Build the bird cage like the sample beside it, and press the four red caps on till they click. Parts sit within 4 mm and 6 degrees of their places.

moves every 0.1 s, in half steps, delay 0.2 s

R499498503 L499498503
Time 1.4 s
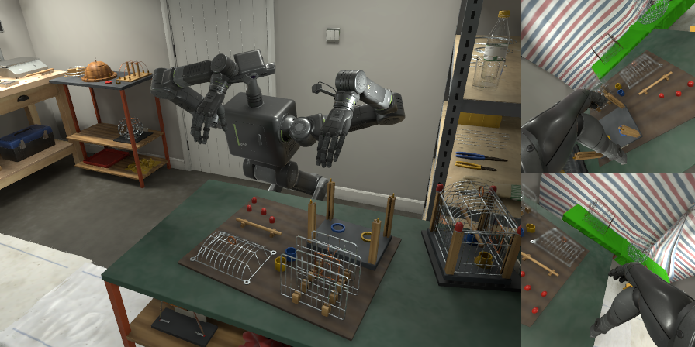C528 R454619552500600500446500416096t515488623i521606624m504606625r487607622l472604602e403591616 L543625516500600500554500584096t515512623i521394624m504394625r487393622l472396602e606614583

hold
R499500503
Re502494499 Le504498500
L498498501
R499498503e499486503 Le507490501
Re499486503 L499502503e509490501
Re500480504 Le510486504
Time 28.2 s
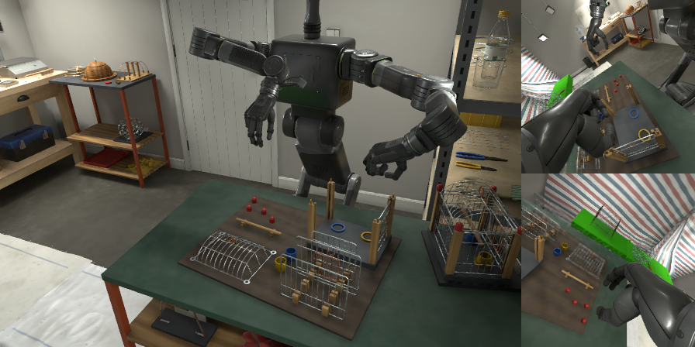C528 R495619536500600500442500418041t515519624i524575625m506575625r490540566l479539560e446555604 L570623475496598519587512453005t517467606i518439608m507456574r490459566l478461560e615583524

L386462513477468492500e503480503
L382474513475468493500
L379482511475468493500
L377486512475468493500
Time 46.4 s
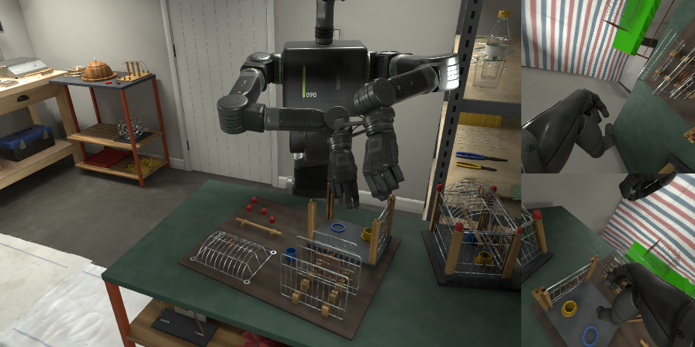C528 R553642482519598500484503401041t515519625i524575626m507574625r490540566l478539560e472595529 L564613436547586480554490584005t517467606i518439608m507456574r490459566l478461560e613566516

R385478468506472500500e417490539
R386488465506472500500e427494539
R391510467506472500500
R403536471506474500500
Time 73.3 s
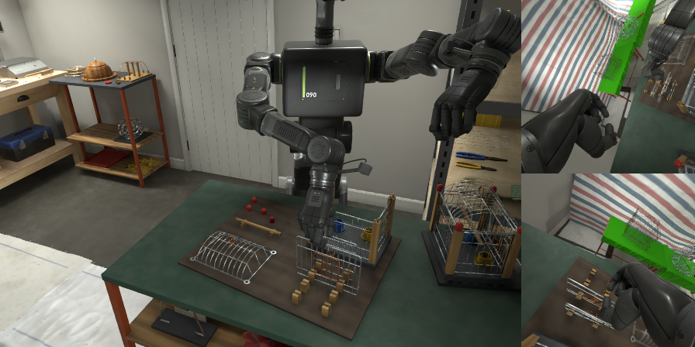C528 R532649444520598505446516417004t518533606i518561608m507544574r490540566l479539559e486591526 L589579432507599486589500546005t517467606i518439608m507456574r490459566l478461560e606554518

R497522499
R497516499
hold
hold
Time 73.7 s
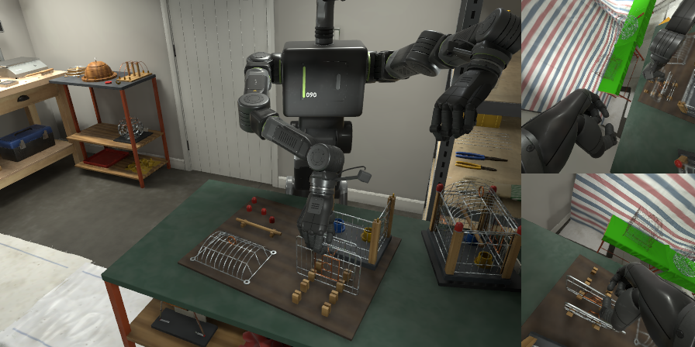C528 R532654444520598506447516416004t518533606i518561608m507544574r490540566l479539559e487594526 L589579431507599486589500546005t517467606i518439608m507456574r490459566l478461560e606554518

hold
Rt500502500i500497500
Rt500505500i501495500
Rt500504500i501495500
Ri501494500
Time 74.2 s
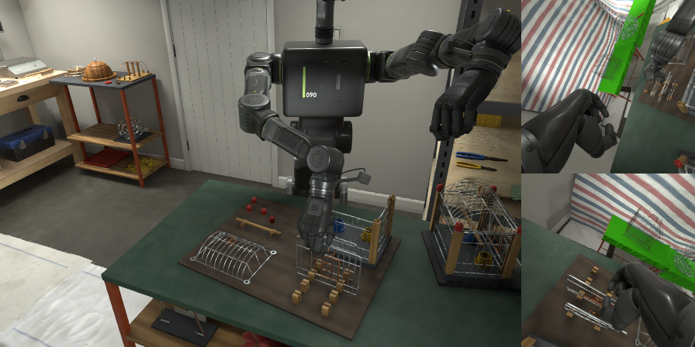C528 R531655444520598506447516416004t518534606i518561608m507544574r490540566l479539559e487594526 L589579431507599486589500546005t517467606i518439608m507456574r490459566l478461560e606554518

Rt500501500i500495499
Rt500501500i500495499
R499500498t500502500
R499490498t500500499i500499499
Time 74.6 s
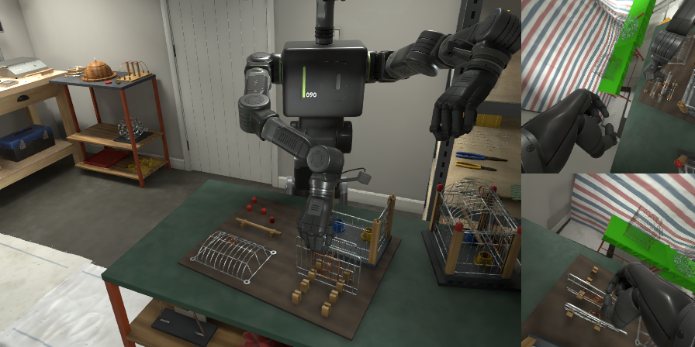C528 R531655444520598506447516416000t518538606i519553608m507544574r490540566l479539559e487594526 L589579431507599486589500546005t517467606i518439608m507456574r490459566l478461560e606554518

R499474498t500502498i500497498m500500498r500500498l500501499
R497448499t501503498i501497498m500500497r500500497l501500497
R497424499t501504498i501496498m500500497r500500497l501500497
R498404501m500500497r500500497l501501497
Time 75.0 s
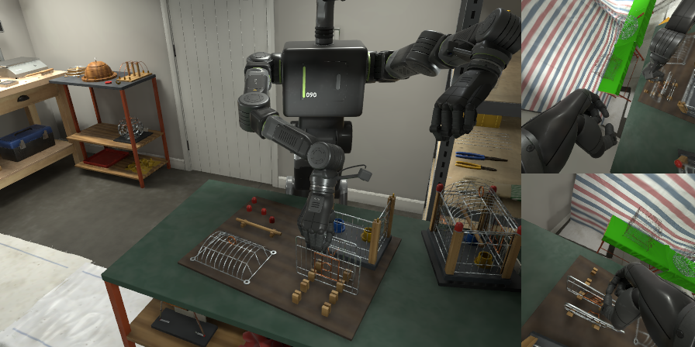C528 R532652444520598506447516417000t518538606i519551607m507544573r490540565l479539559e487593526 L589579431507599486589500546005t517467606i518439608m507456574r490459566l478461560e606554518

R499392503m500500497r500500497l501501497
R504388509t500504499i500497499m500500497r500500497
R510390520m500500497r500500497l500500498
R520400537i500496498m500500497r500501497l500500498
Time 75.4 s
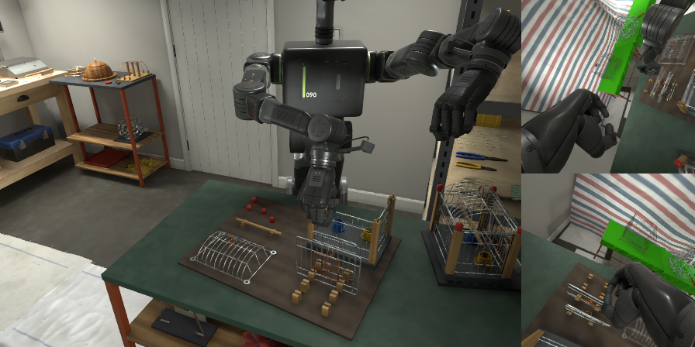C528 R532633445520598505447515417000t518539605i520550607m507544569r490540561l479540555e484584525 L589579431507599486589500546005t517467606i518439608m507456574r490459566l478461560e606554518

R529410555499500498500t500502499i500498499m500500497l500501498
R539430573r500502499l500501500
R546446585t500501499i500499499m499500500r500501501
R550464594m500500502l500500502e503482503
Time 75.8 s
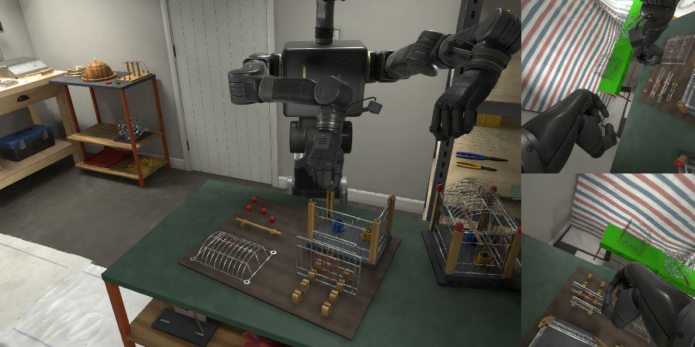C528 R537614453520598504447515416000t518539606i519550607m507544566r490541558l479540552e482573526 L589579431507599486589500546005t517467606i518439608m507456574r490459566l478461560e606554518

R553474597m500500502r500500502
R554484599501500497500
R558484602m500500501
R555486601e530462505
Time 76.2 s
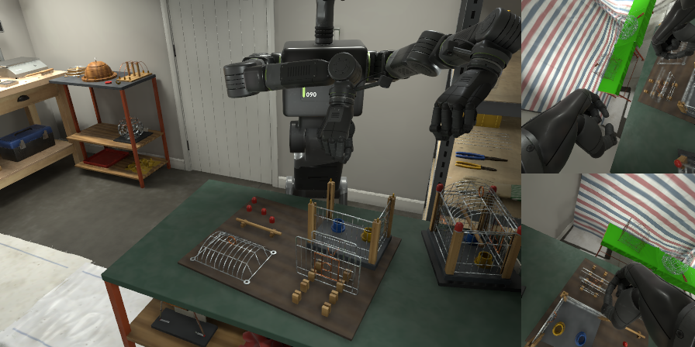C528 R546607469521598504447515416000t517539606i519551607m507544567r490542559l479541554e479569527 L589579432507599486589500546005t517467606i518439608m507456574r490459566l478461560e606554518

R556488598e536440509
R548502588e538450508
R542518576e540480503
R528538551501500497500
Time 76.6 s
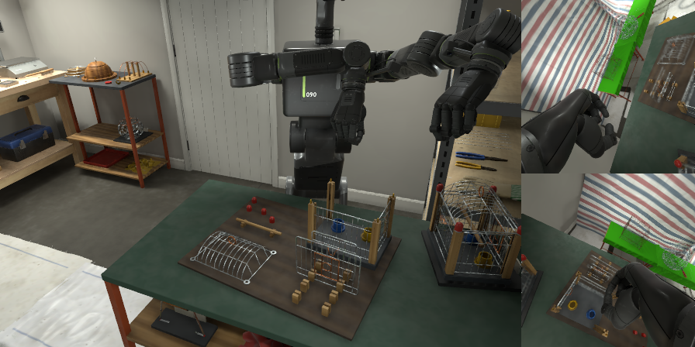C528 R558603490522598504447515416000t517539606i519551607m507544568r490542560l478541554e482562527 L589579432507599487589500546005t517467606i518439608m507456574r490459566l478461560e606554518

R518546532
R505544513
R500532504
R497518499
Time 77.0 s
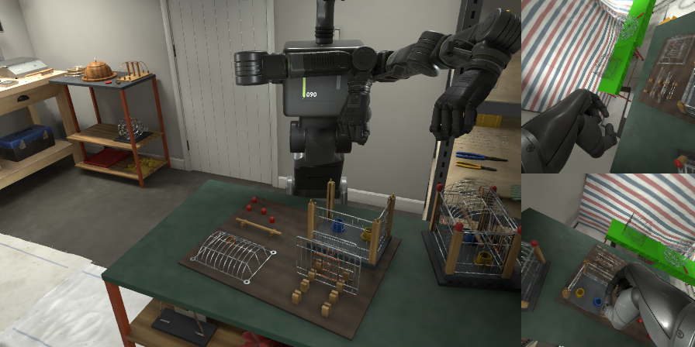C528 R564610500522597504447515416000t517539606i519551607m507544568r490542560l478541554e486561527 L589579432507599486589500546005t517467606i518439608m507456574r490459566l478461560e606554518

hold
hold
Rt500502499i500498499
hold
hold
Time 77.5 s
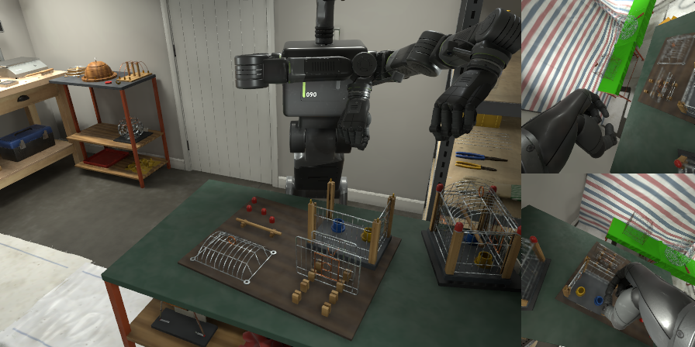C528 R564613501523597504447516416000t517539606i519551607m507544568r490542560l478541554e486563527 L589579432507599486589500546005t517467606i518439608m507456574r490459566l478461560e606554518

hold
R497500497
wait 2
R491504489i500499500m500500501r500500501l500499501
R484510476t500498500i499504500m500500502r500500502l500500502
R473522457501500502500t500495500i499508500m500500505l500500503
R464530439t500494501i499509500m499500505r500500502l500500503
R454538422m500499504r500500502
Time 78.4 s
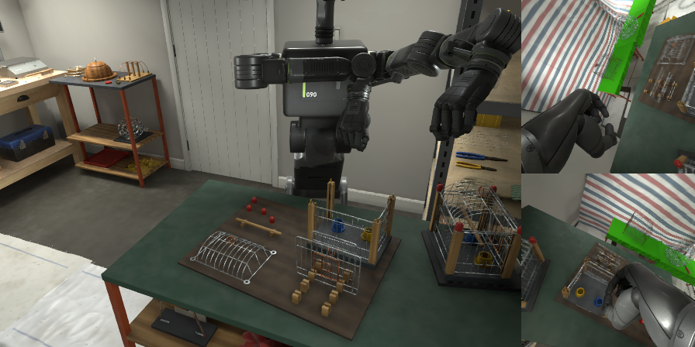C528 R563614499523597504448516416000t517539606i519552608m507544568r490541561l478540555e485564527 L589579432507599486589500546005t517467606i518439608m507456574r490459566l478461560e606554518

R448542411m500500502
R444546406500500500500m500500501r499500502l500500501
R445546406501500502500
R445546406r500499501l501499501
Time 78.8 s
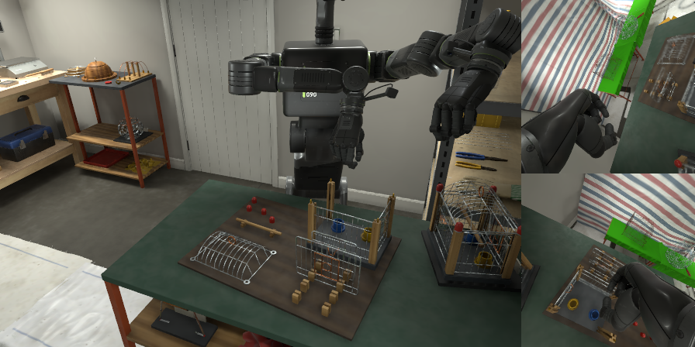C528 R556620485522598505447516416004t517533607i518560608m507543574r490541564l478540558e481568527 L589579432507599486589500546005t517467606i518439608m507456574r490459566l478461560e606554518

R445546406r500499501
R445546406
R445548404
R449550409501500502500r500500501
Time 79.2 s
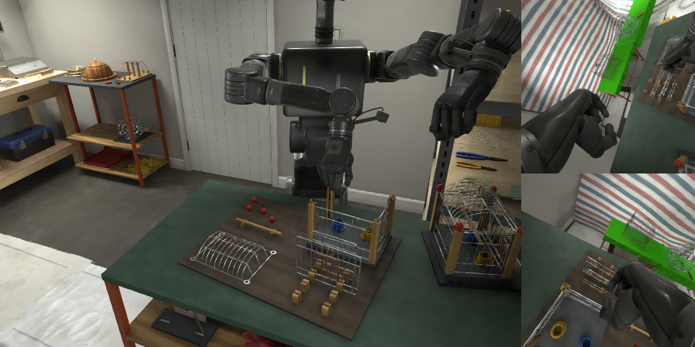C528 R546628470521598505447516416004t517533607i518561608m506543574r490541565l478540559e478574526 L589579431507599486589500546005t517467606i518439608m507456574r490459566l478461560e606554518

R452552416
R464554435
R474556452
R487546473
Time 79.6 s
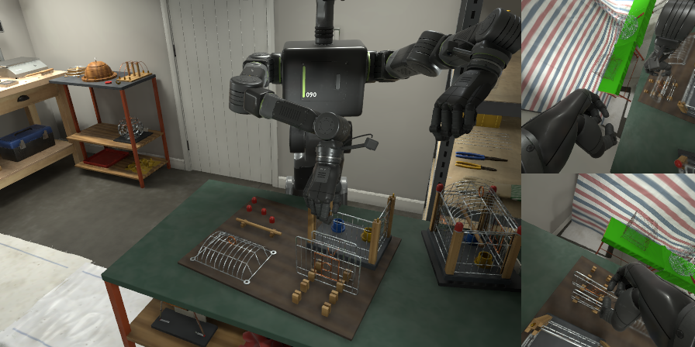C528 R536637452520598506447516416004t517533607i518561608m506543574r490540566l479539559e482580525 L589579431507599486589500546005t517467606i518439608m507456574r490459566l478461560e606554518

R493534488
R498518496
hold
hold
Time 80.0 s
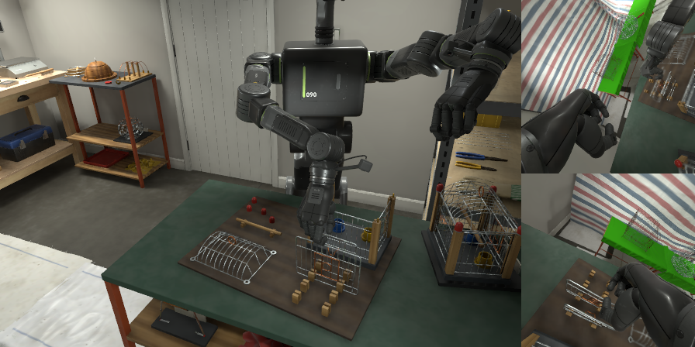C528 R531647444520598506447516416004t517533607i518561608m506543574r490540566l479539559e486586525 L589579431507599486589500546005t517467606i518439608m507456574r490459566l478461560e606554518

hold
hold
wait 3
R497514499
R500524500
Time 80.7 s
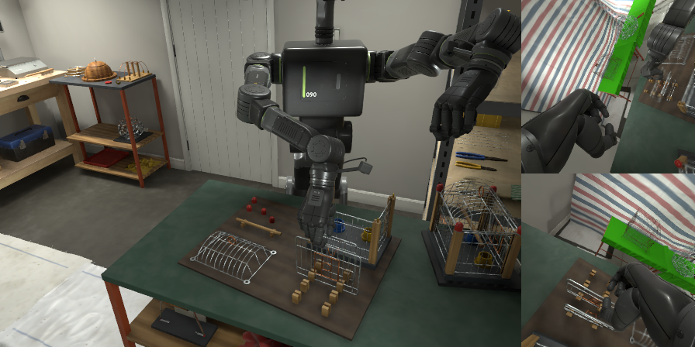C528 R532648444520598506447515416004t517533607i518561608m506543574r490540566l479539559e487586525 L589579431507599486589500546005t517467606i518439608m507456574r490459566l478461560e606554518

R500534500
R499530498
R495524498
R495514498
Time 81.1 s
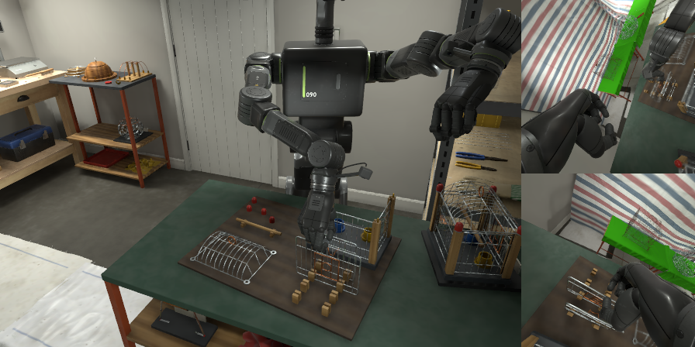C528 R532652444520598506447516416004t517533607i518561608m506543574r490540566l479539559e487588525 L589579431507599486589500546005t517467606i518439608m507456574r490459566l478461560e606554518

R497506499
hold
hold
hold
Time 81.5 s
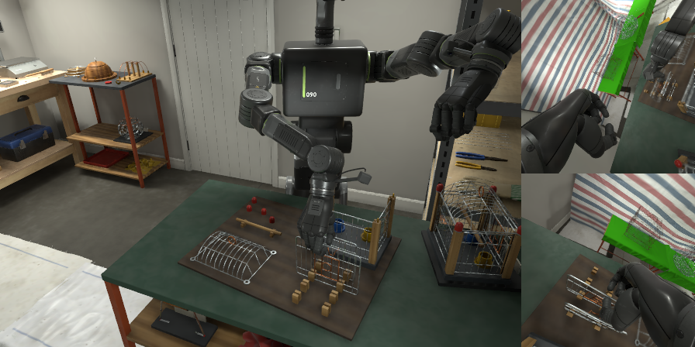C528 R532655444520598506447515416004t517533607i518561608m506543574r490540566l479539559e488590526 L589579431507599486589500546005t517467606i518439608m507456574r490459566l478461560e606554518

Rt500503499i500497500
Rt500505499i500495500
Rt500505500
Rt500503500i500495500
Ri500495500
Rt500501500i500495500
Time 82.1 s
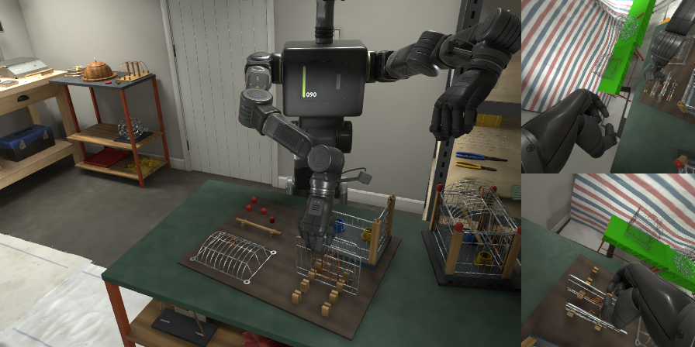C528 R532655444520598506447515416000t517537606i519556608m506543574r490540566l479539559e488590526 L589579431507599486589500546005t517467606i518439608m507456574r490459566l478461560e606554518

Rt500502500
Rt500501500
Rt501501499i501498498r500500499
Rt501503498i501496497m500500497r500500497l500500498
hold
Rt500504498i500496498m500500497r500500497l501500497
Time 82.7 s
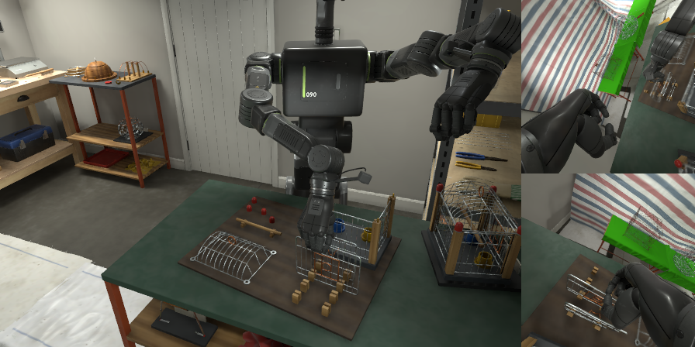C528 R532655444520598506447515416000t517538606i519552608m506543574r490540566l479539559e488590526 L589579431507599486589500546005t517467606i518439608m507456574r490459566l478461560e606554518

Rm500500497r500500497
R497500499i501495498m500500497l501501498
R497496499m500500497r500500497l501500498
R497486497m500500497l500500498
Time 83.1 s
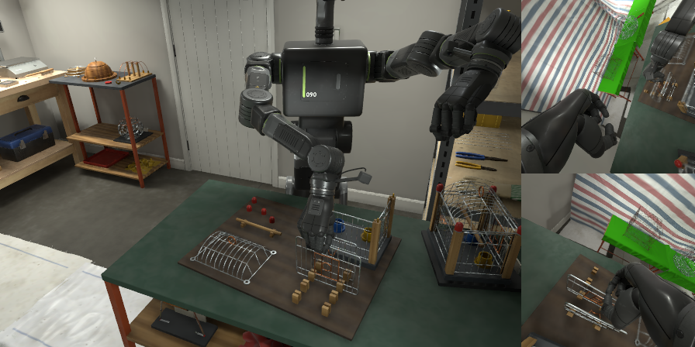C528 R532655444520598506447515416000t518539606i519552608m506543571r490540563l479539557e488590526 L589579431507599486589500546005t517467606i518439608m507456574r490459566l478461560e606554518

R497472497
R497446499m500500497r500501497l500500498
R497424499
R500402500
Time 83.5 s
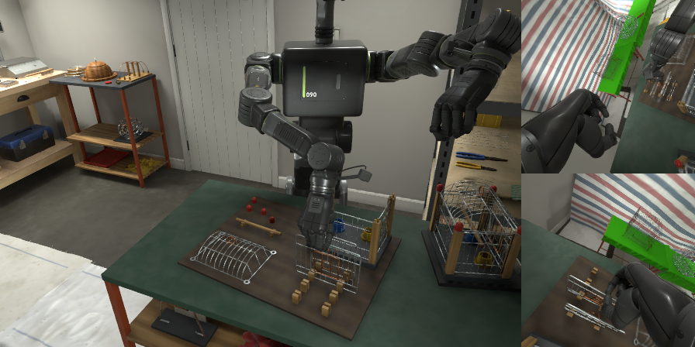C528 R532652444520598506447516416000t518539606i519551608m507544567r490540560l479539554e487588525 L589579431507599486589500546005t517467606i518439608m507456574r490459566l478461560e606554518

R499392503m500501498r500501498l500501499
R505388511
R509390522
R521400539r499502499l500501499
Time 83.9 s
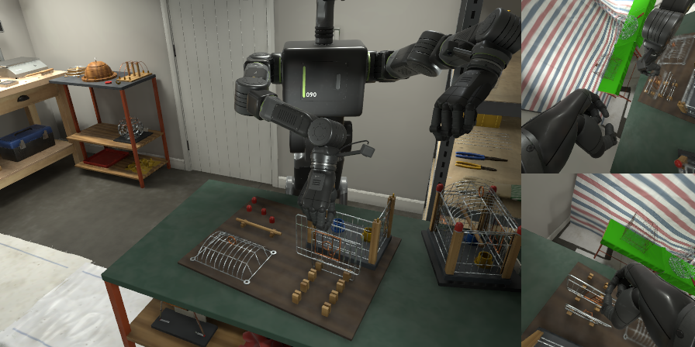C528 R532635444520598505447515416000t518539606i519551608m507544564r490541557l479540552e485579525 L589579431507599486589500546005t517467606i518439608m507456574r490459566l478461560e606554518

R529412555
R539430573499500498500
R546448585
R552464593
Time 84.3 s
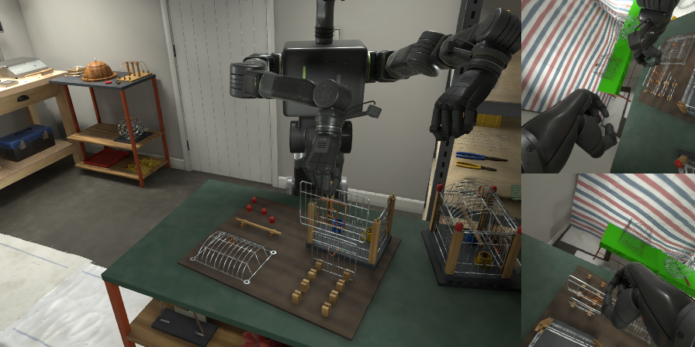C528 R536615451520598505447515416000t518538606i519551608m507545563r490543556l478541551e482568526 L589579431507599487589500546005t517467606i518439608m507456574r490459566l478461560e606554518

R553474597
R554482599501498497500
R557484600e522488502
R556486598
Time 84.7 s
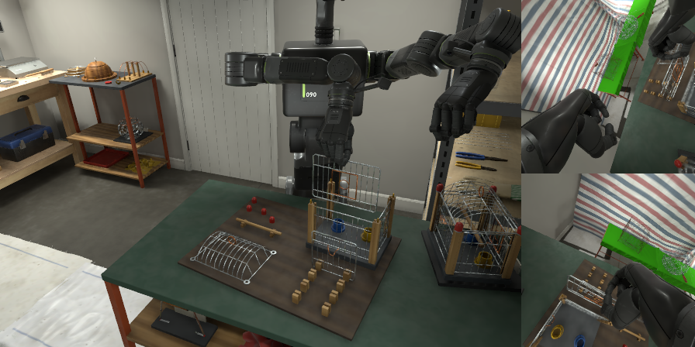C528 R545607466521598504447515416000t518539606i519551608m507545563r490543556l478541551e479561528 L589579432507599486589500546005t517467606i518439608m507456574r490459566l478461560e606554518

R556490598
R547502587
R540518574502500499500
R528534551
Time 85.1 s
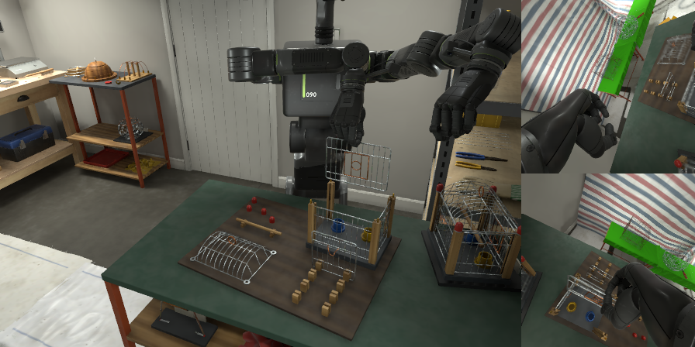C528 R557604488522598504448515416000t518539606i519551608m507545563r490543556l478541551e482558528 L589579432507599486589500546005t517467606i518439608m507456574r490459566l478461560e606554518

R518546532
R505542513
R500534504
R497516499
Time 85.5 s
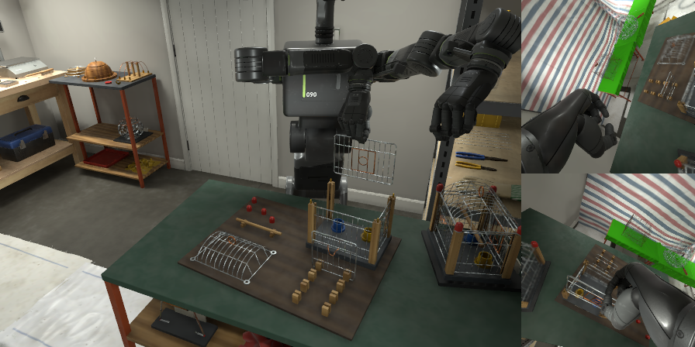C528 R564608499522598504448515416000t518539606i519551608m507545563r490543556l478541551e487560528 L589579432507599486589500546005t517467606i518439608m507456574r490459566l478461560e606554518

hold
R497500497499500498500
hold
R497500497
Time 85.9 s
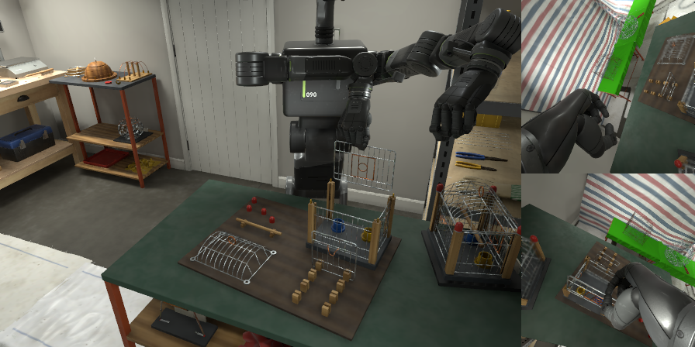C528 R565613500522597505448516416000t518539606i519551608m507545563r490543556l478541551e487562527 L589579431507599486589500546005t517467606i518439608m507456574r490459566l478461560e606554518

R497504499
R497508499499502503500
R498512496497502503500
R498514496495502504500
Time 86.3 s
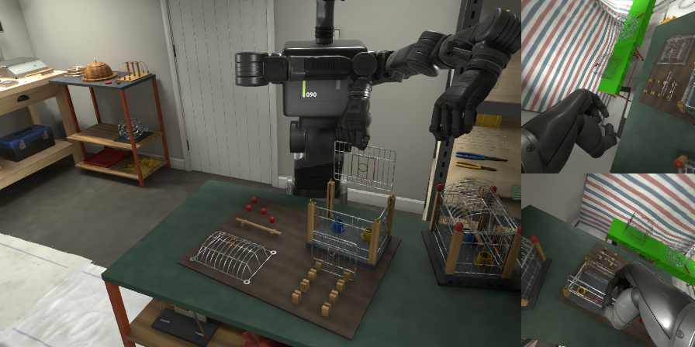C528 R565613500523597504448516416000t518539606i519551608m507545563r490543556l478541551e486562527 L589579432507599486589500546005t517467606i518439608m507456574r490459566l478461560e606554518

R497512497
hold
hold
hold
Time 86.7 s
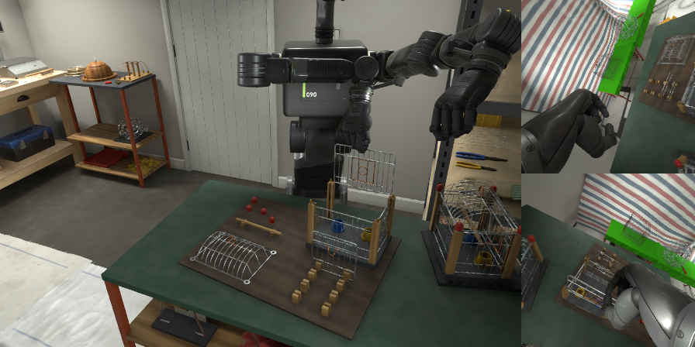C528 R565616500520598502447512416000t518539606i519551608m507545563r490543556l478541551e488562527 L589579432507599486589500546005t517467606i518439608m507456574r490459566l478461560e606554518

hold
hold
R497500499498500501500
R497502499
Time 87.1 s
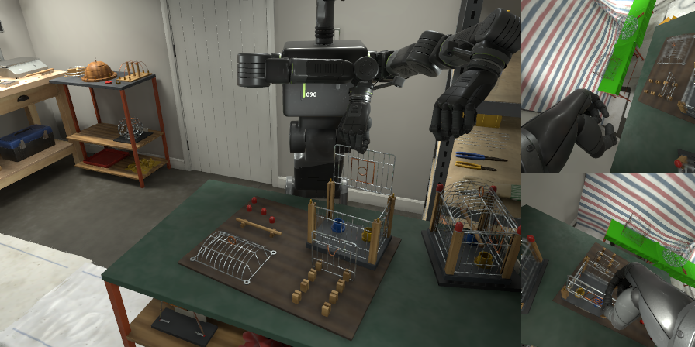C528 R564616500520598502447512416000t518539606i519551608m507545563r490543556l478541551e488563527 L589579432507599486589500546005t517467606i518439608m507456574r490459566l478461560e606554518

R497506499
R497510499500502500500
R497512499
R497512497
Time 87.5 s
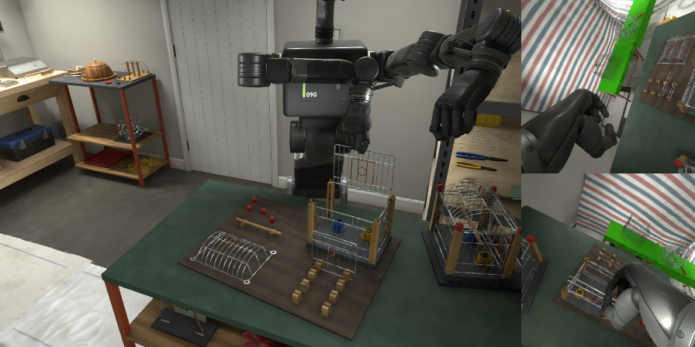C528 R565616500520598501446511416000t518539606i519551608m507545563r490543556l478541551e488563527 L589579432507599486589500546005t517467606i518439608m507456574r490459566l478461560e606554518

R497508497
R497506497
hold
hold
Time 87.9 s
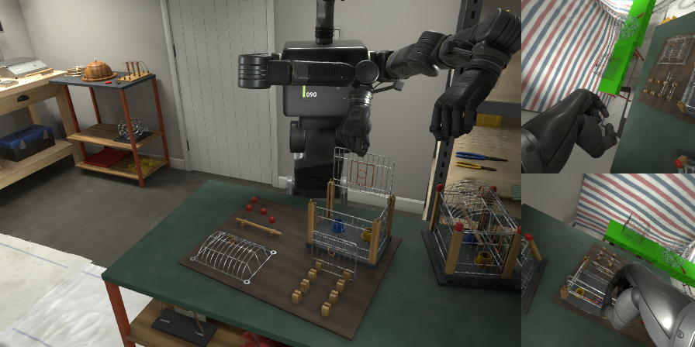C528 R564618500520598500446511417000t518539606i519551608m507545563r490543556l478541551e488564527 L589579432507599486589500546005t517467606i518439608m507456574r490459566l478461560e606554518

hold
R497512499
R497526499
R497548499
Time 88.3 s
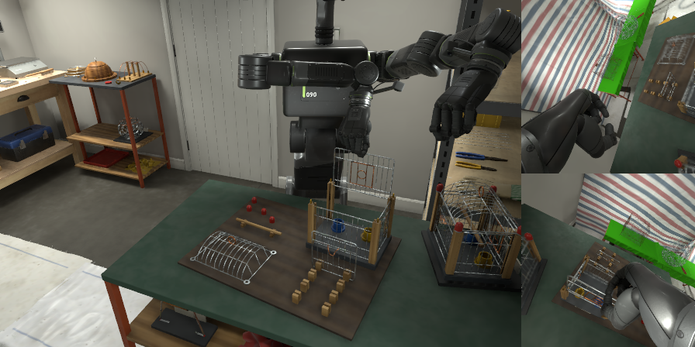C528 R564619500520598500446511417000t518539606i519551608m507545563r490543556l478541551e488564526 L589579432507599486589500546005t517467606i518439608m507456574r490459566l478461560e606554518

R497566497
R497584499
R497594499
R497592499
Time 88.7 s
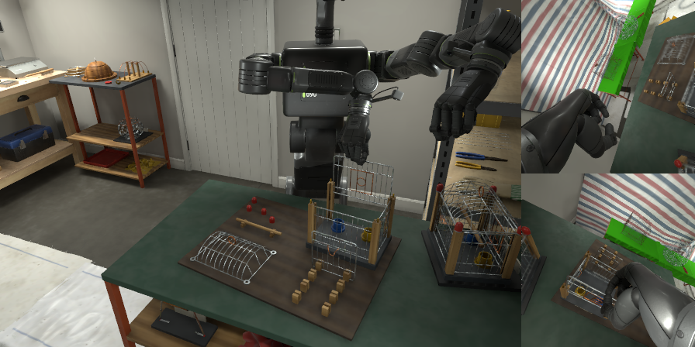C528 R564625500520598501446511417000t518539606i519551608m507545563r490543556l478541551e489568526 L589579432507599486589500546005t517467606i518439608m507456574r490459566l478461560e606554518

R497582497e516562498
R497560497e511564500
R497542499500500500500e508550499
R497524499
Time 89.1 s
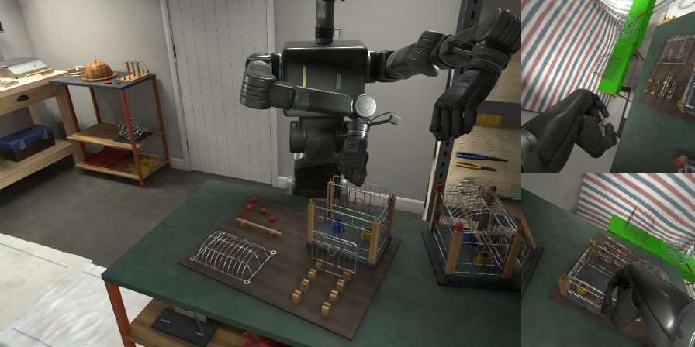C528 R565644500520598501446511417000t518539606i519551608m507545563r490543556l478541551e490578525 L589579431507599486589500546005t517467606i518439608m507456574r490459566l478461560e606554518

R497514499
L498500496
hold
hold
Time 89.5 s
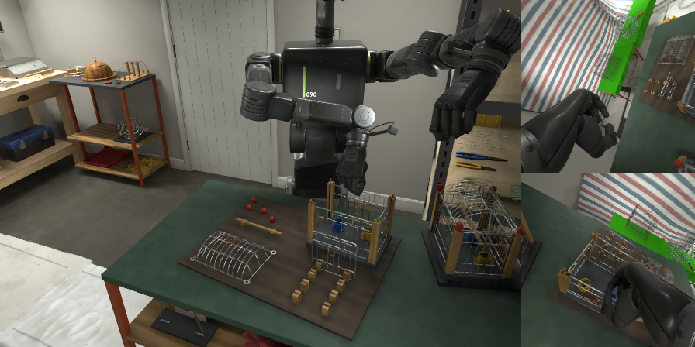C528 R564650500519598501446511417000t518538606i519551608m507545563r490543556l478541551e490585525 L589579431507599486589500546005t517467606i518439608m507456574r490459566l478461560e606554518

Rt500502499i500498499
Rt500500499i500499500
Rt500499500i500501500
Rt500498500i500502500
Rt500497500i500503500
Rt500494501i499508500m500499504r500499502l501499502
Rt500495500i499508500m500499507r500498506l501498505
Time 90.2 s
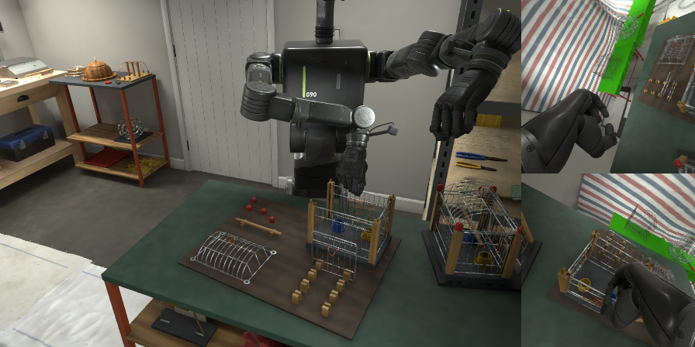C528 R564650500520598500446511417000t517537606i519552608m507545563r490543556l478541551e490585525 L589579432507599486589500546005t517467606i518439608m507456574r490459566l478461560e606554518

Rt500498500m500499507r500499504l500499504
Rm500500506r501497504l500499502
Rm500500504r500498504l500500502
Ri500500499m500500503
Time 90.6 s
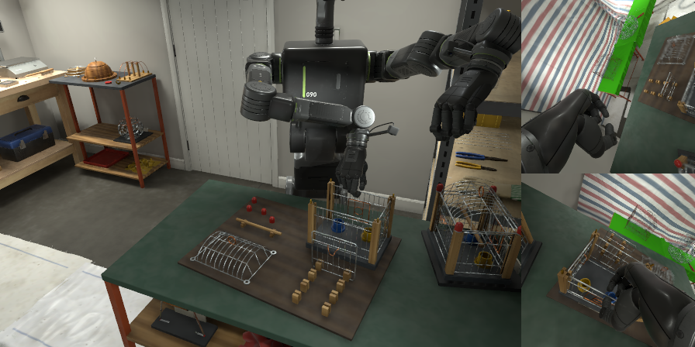C528 R564650500519598500446511417005t517532606i518560608m507543569r490541560l478540555e490585525 L589579432507599486589500546005t517467606i518439608m507456574r490459566l478461560e606554518

Rr500500502
R497496499r500500502l501500502
R497488499
R497478499r500501502
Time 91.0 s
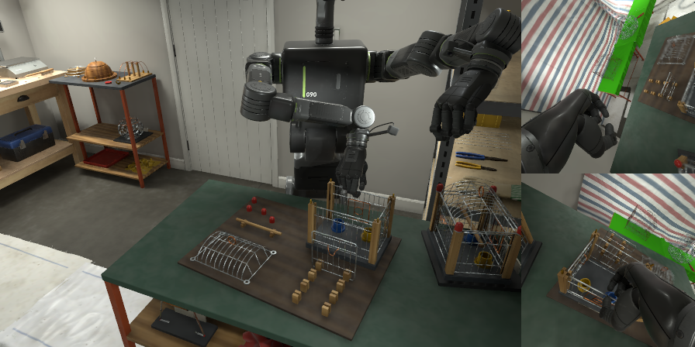C528 R564650500519598500446511417004t517533606i518561608m507543573r490539564l478539557e490585525 L589579432507599486589500546005t517467606i518439608m507456574r490459566l478461560e606554518

R497470499l500500501
R497470499l500500501
R497476497
R497484497
